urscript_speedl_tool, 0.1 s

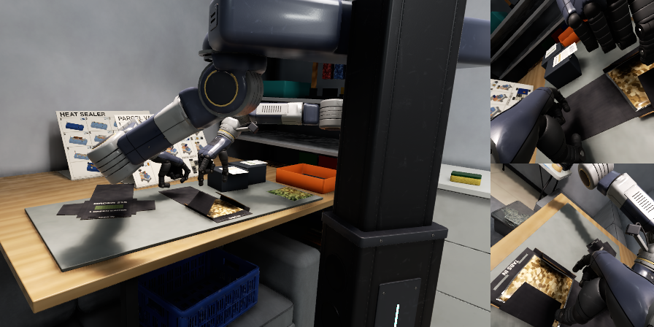R -90 266 1024, 0 100 0, -76 0 -65, 50, tips 15 2 125, 15 91 125, 6 44 74, -10 41 66, -21 39 60. L -226 314 1102, 9 99 9, -69 12 -72, 26, tips 17 -18 107, 17 -75 107, 6 -43 74, -10 -40 66, -21 -39 60. Base. Camera 363, 1 20 98, 100 -4 0

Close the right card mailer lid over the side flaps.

speedl(in_tool([0.000, 0.000, 0.000, 0.00, 0.00, 0.00]), a=5) # right
rq_move(121) # right
set_thumb([0.000, 0.000, 0.000]) # right
set_index([0.000, 0.000, 0.000]) # right
set_middle([0.000, 0.000, 0.000]) # right
set_ring([0.000, 0.000, 0.000]) # right
set_little([0.000, 0.000, 0.000]) # right
speedl(in_tool([-0.007, 0.009, 0.007, 0.00, 0.00, 0.00]), a=5) # left
rq_move(186) # left
set_thumb([0.000, 0.000, 0.000]) # left
set_index([0.000, 0.000, 0.000]) # left
set_middle([0.000, 0.000, 0.000]) # left
set_ring([0.000, 0.000, 0.000]) # left
set_little([0.000, 0.000, 0.000]) # left
set_base([0.000, 0.000, 0.00])
